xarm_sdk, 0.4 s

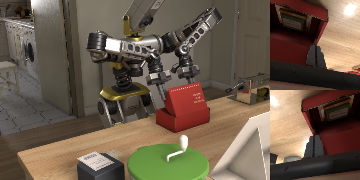R 409 -79 914, 46 1 -89, 4 100 3, 2. L 407 109 915, 46 1 -89, -6 100 -2, 2. Base. Camera 1569 -971 1397, -81 51 -29, 54 84 -3
right.set_servo_cartesian([408.8, -78.9, 914.2, 178.2, 27.2, 176.7])
right.set_gripper_position(14)
left.set_servo_cartesian([407.1, 109.3, 914.5, -178.5, 27.5, -176.0])
left.set_gripper_position(14)
base.move(0.0, 0.0, 0.0)

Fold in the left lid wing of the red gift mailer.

right.set_servo_cartesian([406.3, -79.5, 896.3, 177.9, 37.6, 178.1])
right.set_gripper_position(0)
left.set_servo_cartesian([404.8, 109.5, 896.0, -178.7, 37.9, -177.2])
left.set_gripper_position(0)
base.move(0.0, 0.1, 0.0)
